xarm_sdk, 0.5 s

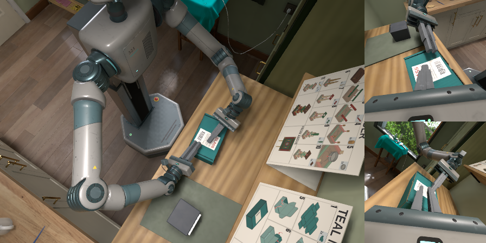R 524 -175 1017, 8 97 -24, 85 6 53, 14. L 568 -117 996, -16 -73 -66, -98 21 0, 0. Base. Camera 619 -446 2053, -20 30 -93, 85 52 -1
right.set_servo_cartesian([523.6, -174.9, 1016.8, 114.1, -54.7, 155.0])
right.set_gripper_position(93)
left.set_servo_cartesian([568.0, -117.0, 996.5, 180.0, -48.5, -102.3])
left.set_gripper_position(0)
base.move(0.0, 0.0, 0.0)

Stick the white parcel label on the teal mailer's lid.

right.set_servo_cartesian([520.9, -209.7, 1051.7, 114.2, -54.7, 155.1])
left.set_servo_cartesian([538.9, -119.1, 1009.4, 179.7, -47.9, -102.1])
base.move(0.2, 0.0, 0.0)
